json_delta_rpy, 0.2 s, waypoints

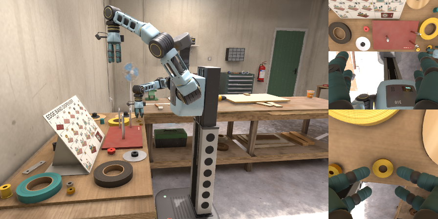R 330 -273 862, 0 0 -100, 14 -99 0, 37, tips 19 -26 111, 19 26 111, -19 26 111, -19 -26 111. L 448 118 1301, 0 0 -100, 0 -100 0, 112, tips 19 66 131, 19 -66 131, -19 -66 131, -19 66 131. Base. Camera 336 1197 1322, -13 -96 -26, -99 13 2

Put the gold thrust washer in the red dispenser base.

{"right": {"position": {"x": 0.3, "y": 1.4, "z": -17.1}, "thumb": {"thumb_x": 0.0, "thumb_y": 0.3, "thumb_z": 0.2}, "index": {"index_x": 0.0, "index_y": -0.3, "index_z": 0.1}, "middle": {"middle_x": 0.0, "middle_y": -0.3, "middle_z": 0.1}, "ring": {"ring_x": 0.0, "ring_y": 0.3, "ring_z": 0.1}}, "left": {"position": {"x": -0.1, "y": 0.0, "z": 0.0}}}
